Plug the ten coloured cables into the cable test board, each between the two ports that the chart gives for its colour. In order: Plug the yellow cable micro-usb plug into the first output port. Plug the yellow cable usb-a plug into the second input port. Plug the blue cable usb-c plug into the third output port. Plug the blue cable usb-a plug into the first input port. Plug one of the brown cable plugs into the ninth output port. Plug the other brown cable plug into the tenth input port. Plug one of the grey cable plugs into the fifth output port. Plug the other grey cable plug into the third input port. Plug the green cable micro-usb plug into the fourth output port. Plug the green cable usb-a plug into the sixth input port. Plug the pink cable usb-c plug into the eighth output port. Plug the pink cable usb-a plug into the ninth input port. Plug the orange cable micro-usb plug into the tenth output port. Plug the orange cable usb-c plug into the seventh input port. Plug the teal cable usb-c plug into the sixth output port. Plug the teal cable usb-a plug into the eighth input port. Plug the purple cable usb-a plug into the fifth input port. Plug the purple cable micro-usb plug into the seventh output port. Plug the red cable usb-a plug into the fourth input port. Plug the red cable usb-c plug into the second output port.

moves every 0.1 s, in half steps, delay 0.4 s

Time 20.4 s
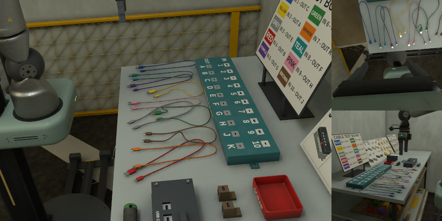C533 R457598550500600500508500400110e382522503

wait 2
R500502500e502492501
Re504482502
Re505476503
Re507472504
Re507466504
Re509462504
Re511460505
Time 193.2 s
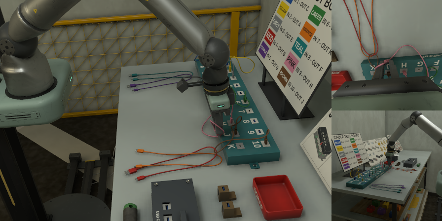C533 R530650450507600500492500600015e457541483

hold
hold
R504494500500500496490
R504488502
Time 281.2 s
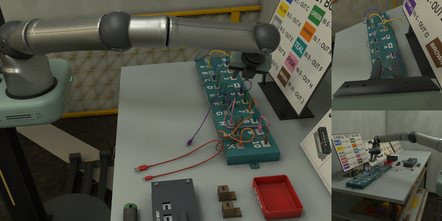C533 R548630493487581557595527484028e465573461

R448510448448552539500
R450512449446552534500
R450510449443550530500
R451508449446546525500
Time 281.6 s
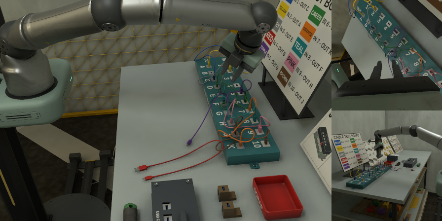C533 R536626481472590534568543441028e462562464

R459508457451540518500
R469504467463530513500
R482504482476518508500
R491502491489508504500
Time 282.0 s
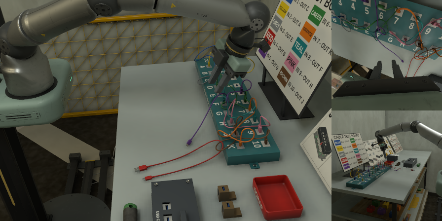C533 R525628469459591509528523407028e461555468

hold
hold
hold
R498506499499492502496
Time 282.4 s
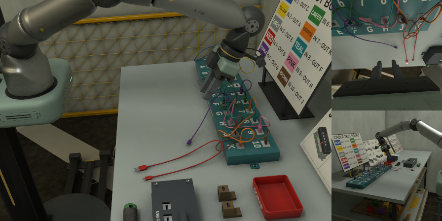C533 R519629463452587496508500400028e461552470

R495514496497484501500e499500497
R491526491496470500500
R487534485495458502500
R483542485493450505500
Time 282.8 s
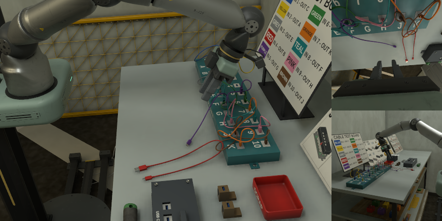C533 R519630463451587495510500401024e461553471

R482548482490444506500
R482548482490442511500
R482544482489444517500
R484542483489450519500e508508511
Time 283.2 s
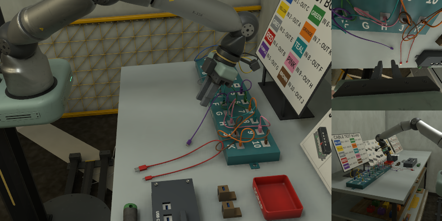C533 R516636461453586481534497406024e460551471

R485536486489458517500
R489526490494470513500
R494516495496482509500
R497508496497492505500
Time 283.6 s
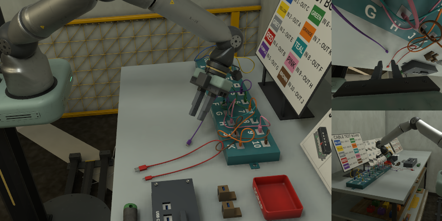C533 R512647456459578452573497432024e461551474

hold
hold
hold
hold
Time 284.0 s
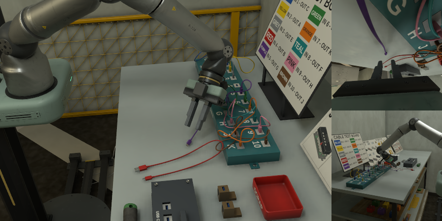C533 R510651455462573444583500444024e463552476

R495510493501498498500
R489524486504498497500
R487534485504500495500
R491536487504500497500
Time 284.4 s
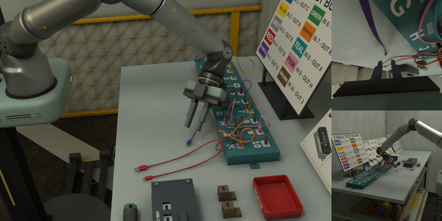C533 R510651455462573443583500444024e463553476

R495526493
R498516499
hold
hold
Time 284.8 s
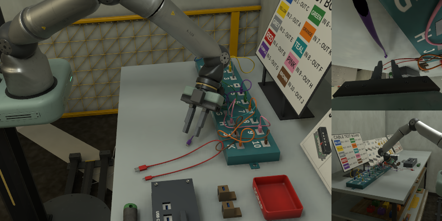C533 R508658452464575445584500445024e462554473

hold
R500500500500500500497
R500500500500500500496
hold
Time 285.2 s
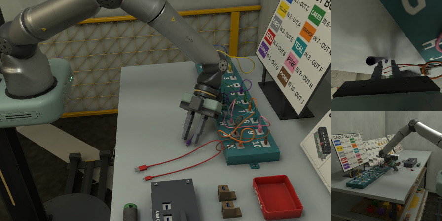C533 R508660452464575445584500445024e463555473

R500500500500500500497
hold
R500500500500500500497
hold
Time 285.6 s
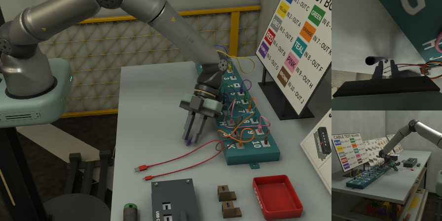C533 R508660452464575445584500445017e463555473

R500500500500500500497
hold
R500500500500500500497
hold
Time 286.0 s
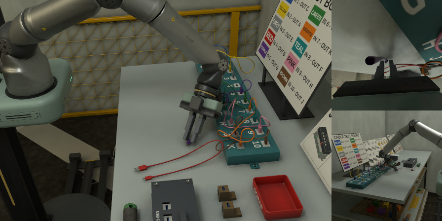C533 R508660452464575445584500445014e463555473

hold
R500502500
R500508500
R500512500
R500514500500500500497
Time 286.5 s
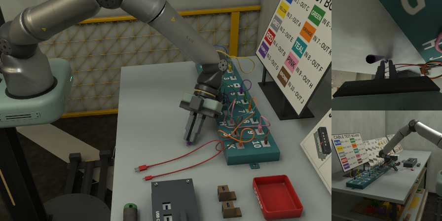C533 R508660452464575445584500445010e463555473

R500510500
hold
hold
hold
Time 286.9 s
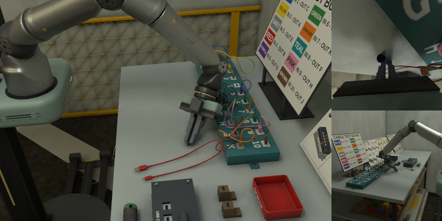C533 R508661452464575445584500445005e464556473

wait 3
R501500498
R500486500502500496500
R503460504498506490500e483470498
R509436509491516482500e479460506
R517420515484530470500
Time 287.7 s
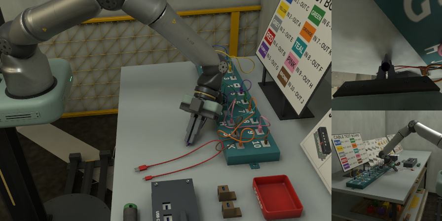C533 R508661452464575445584500445005e464556473

R522412524481542457500
R524414528478548449500
R527424527478550445500
R527448527481552444500
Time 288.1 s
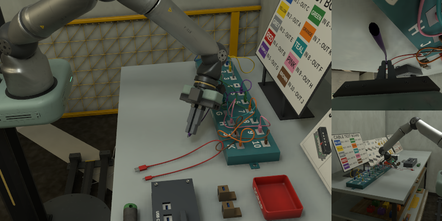C533 R511646454469577444572480433005e459547475

R525470526483554443500
R524488523483554443500
R523496525486554442500e498490526
R523502525488552443500e500494522
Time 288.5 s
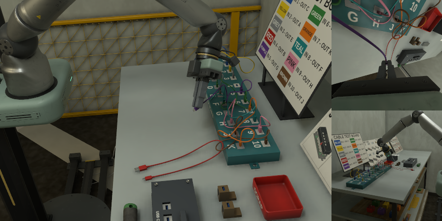C533 R516633460479579442533450420005e454536483

R524502523491552442500
R525500526493554441500
R523498525494554439500
R524500523496554440500
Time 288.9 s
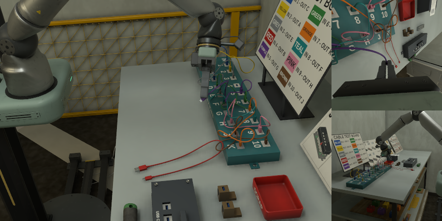C533 R521631465489579440476440424005e453534490

R523502525498552441500
R524508528500552442500
R528516529503550444500e508508529
R532536531503544448500e518522527
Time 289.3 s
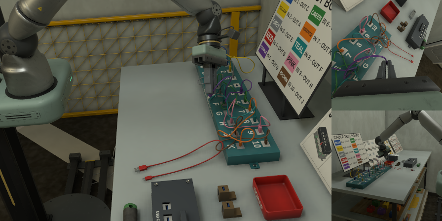C533 R526631470501579439425460447005e453532497

R532552531504538455500
R528560525504526469500
R522558513502514483500
R519548503500506491500
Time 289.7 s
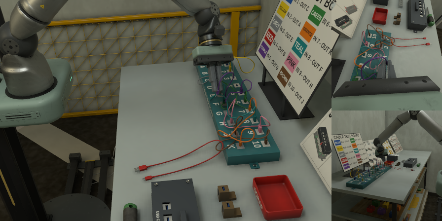C533 R532635476511578438402497480005e455535504

R515534496
R511522496
R508514497
R504508497
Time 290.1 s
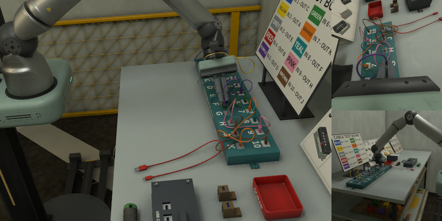C533 R538647480514576437401514494005e461543508

R501506498
hold
hold
hold
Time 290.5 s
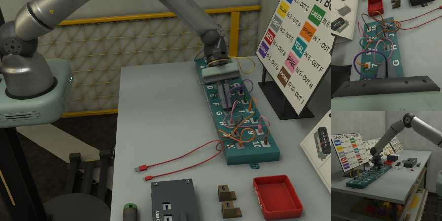C533 R539651479515576437401514494005e463546508

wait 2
R497502501
R495500502
R492500503
R493500501
R496502500
R494502499501502503500
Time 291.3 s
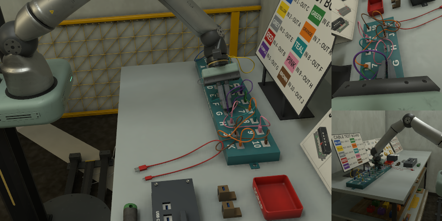C533 R539651479515576437401514494005e463546509

R495502496501502507500
R499502493499500511500
R500504491495500511500
R502504492491500513500
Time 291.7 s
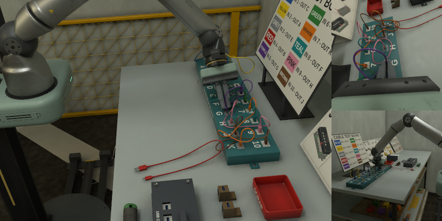C533 R538651479515577437401514494005e463545509

R501504494487500514500
R501506494483500512500
R500508500482500509500
R499510502485500504500
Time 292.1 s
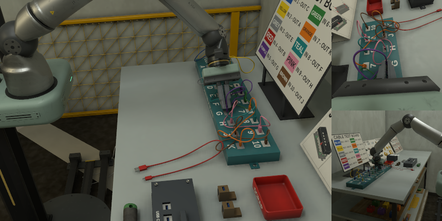C533 R539651479508575434400505493005e464549508

R499510502491500500500
R499510502
R499510502502500501500
hold
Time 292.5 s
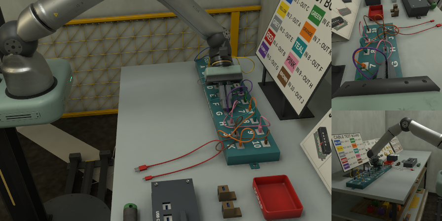C533 R539652479505567426400500493005e467554513

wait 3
R498514499504500502500
R498518499
R499520497506500501500
R499520497
R499520497
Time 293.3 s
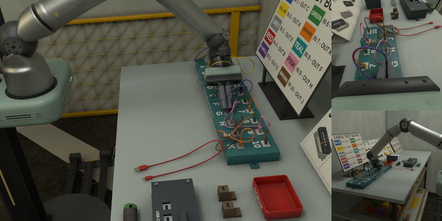C533 R539652479505566425400500493005e467555514

hold
hold
hold
hold
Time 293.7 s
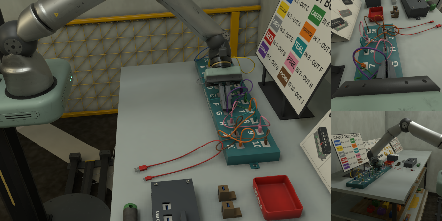C533 R539652479506567426400500493005e467555513

hold
R499512497
R498508499499500502500
R500504500497500501500
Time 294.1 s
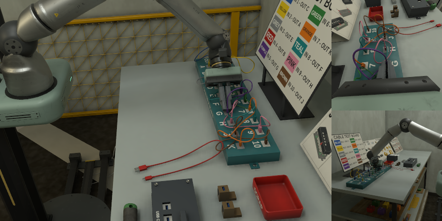C533 R539652479506568427400501493005e467554513

R500500500497500501500
hold
hold
R500500500497500501511
hold
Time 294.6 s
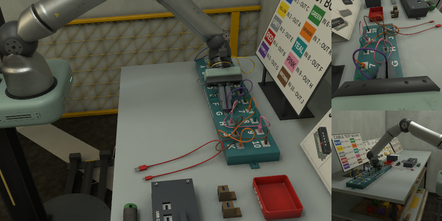C533 R539652479505567426400500493005e467555514

hold
hold
R500498500
R500490500
R500484500
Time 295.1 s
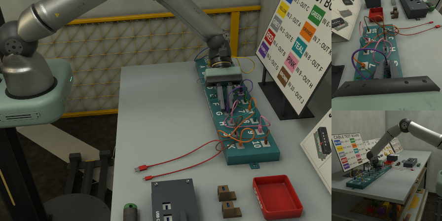C533 R539652479505566425400500493016e467555514

R500480500502498501500e495484488
R500482500508490511500
R499490497516476526500
R499500497524464536500
R501504498529456541500
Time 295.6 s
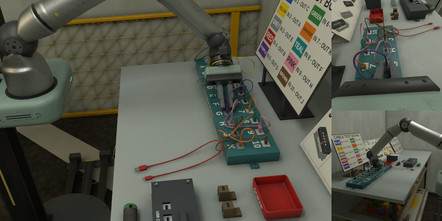C533 R539650479505566425400499493016e466553513

R501504498532450540500
R501504498533446536500
R498504499532444534500
R500504500532442531500e488500425
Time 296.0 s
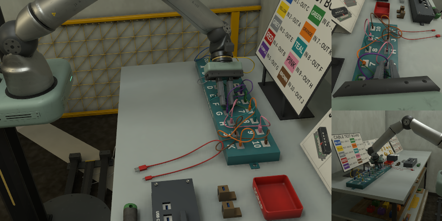C533 R539648479504577436406482471016e465548503

R500504500532440527500
R499504497533440523500
R500502500533438519500
R500502500533438514500
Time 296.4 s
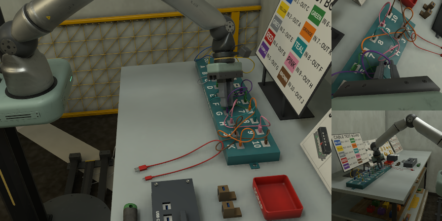C533 R539649479503591458433471431016e462546488

R499500502530442510500e487526431
R500500500526452506500
R500500500517468502500
R500500500506486501500
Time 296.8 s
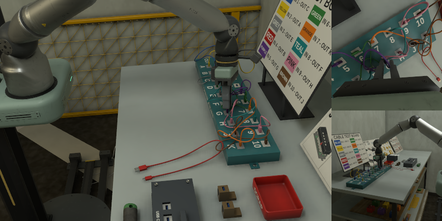C533 R539649479501599483476484404016e459549472

R499502502502496501500
hold
R500500500
hold
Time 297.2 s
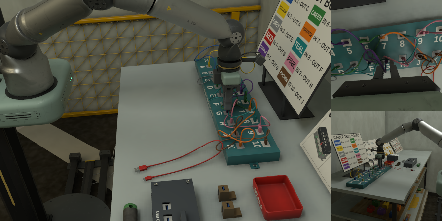C533 R539649479500600499507499400016e458553464

R500500500500500500497
hold
R500500500500500500497
R500500500500500500497
R500500500500500500497
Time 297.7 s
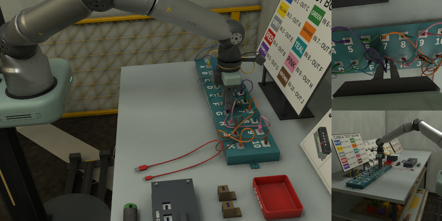C533 R539649479500600500508500400014e458553464

hold
R500500500500500500497
hold
hold
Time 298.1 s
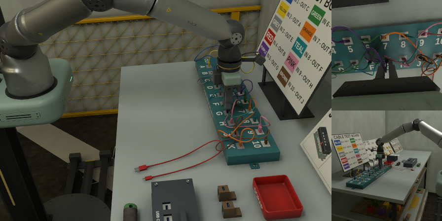C533 R539649479500600500508500400006e458553464

hold
R500506500
R500510500500500500507
R500516500
R500522500
R498526499
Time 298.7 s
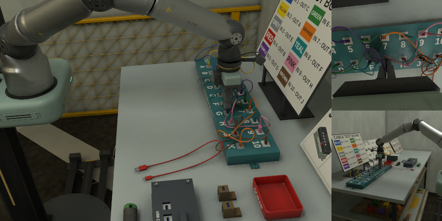C533 R539649479500600500508500400003e458553464

R498530499
R498528499
R498532499
R498534499
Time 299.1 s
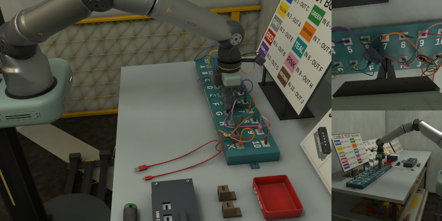C533 R539650479501600500508500400004e458554464

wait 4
R498524499
R498514499
R498504499
R498496499
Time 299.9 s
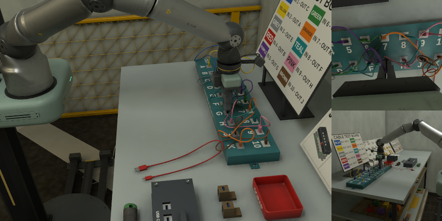C533 R539651479501600500508500400003e458554464

R500494500
hold
hold
hold
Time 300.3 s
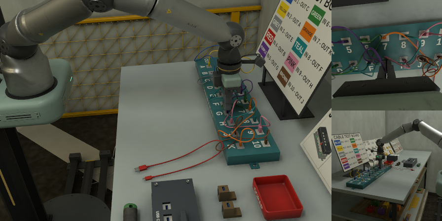C533 R539651479500600500508500400003e458553464

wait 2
R500496500500502500527
R500498500
hold
R498502499
R498494499
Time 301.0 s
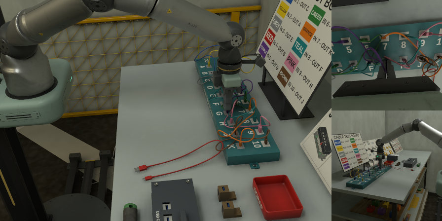C533 R539650479500600500507500400021e458553464

R500482500
R500464500
R496450498499498502500e486480497
R487440489497496505500
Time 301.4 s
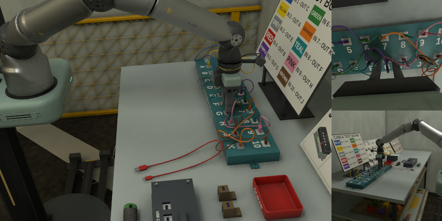C533 R539650478500600500507500400030e458553464

R475442479495496511500
R454444462491492518500
R435452446489488526500
R423466434489484532500
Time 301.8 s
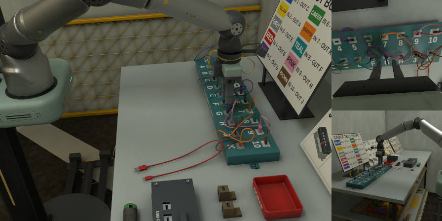C533 R537640477498600499508499400030e455549464

R417480428488482539500e486494487
R410502425487482540500e492504480
R409524422489482541500
R409542422490482542500
